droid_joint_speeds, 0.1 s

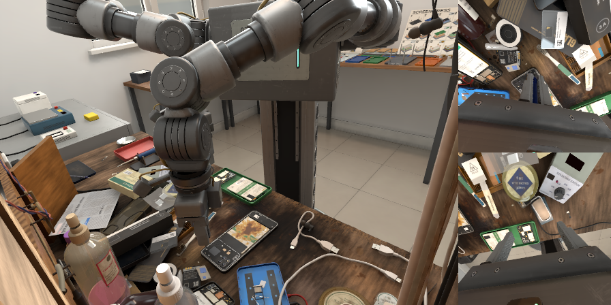R joints 109 19 -107 136 -70 5 49, 371 -140 92, 0 0 -100, -41 -91 0, 88. L joints 103 -12 -125 62 -60 28 -82, 588 -19 45, 1 0 -100, -94 -34 -1, 8. Torso joints 619. Base. Camera 912 215 425, -80 -39 -47, -38 92 -11

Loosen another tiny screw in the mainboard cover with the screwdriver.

[-0.01, 0.00, 0.00, 0.00, 0.00, -0.01, -0.01, 0.20, 0.01, -0.03, -0.07, -0.05, 0.06, 0.08, -2.18, 1.00, 0.003, 0.000, 0.000, 0.00]
